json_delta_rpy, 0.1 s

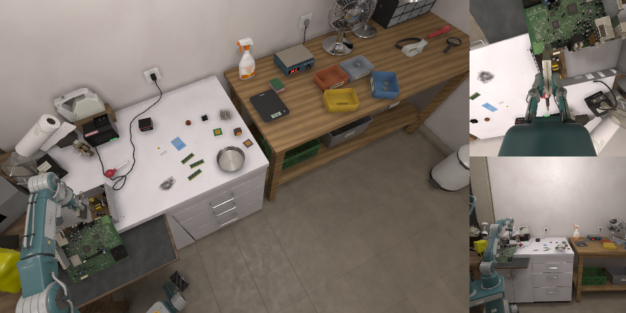R 504 -255 246, -3 8 -100, 55 84 5, 11. Base. Camera -203 -487 1161, 38 -33 -87, -73 -68 -6

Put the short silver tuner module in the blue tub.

{"arm": {"position": {"x": 3.0, "y": -12.0, "z": -0.6}, "rotation": {"roll": 0.2, "pitch": 0.8, "yaw": -0.4}, "grip": 0.00}}
